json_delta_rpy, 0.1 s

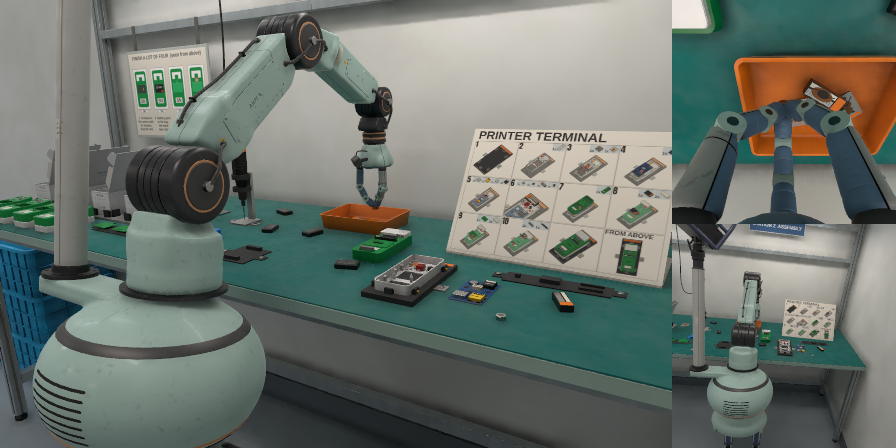R 590 -2 882, 0 0 -100, 50 86 0, 0, tips 0 -7 147, 8 4 148, -8 3 148. Base. Camera -577 -651 1172, 81 54 -25, 55 -84 -4

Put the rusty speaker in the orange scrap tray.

{"arm": {"position": {"x": -1.2, "y": -0.9, "z": -4.3}, "grip": 0.05}}
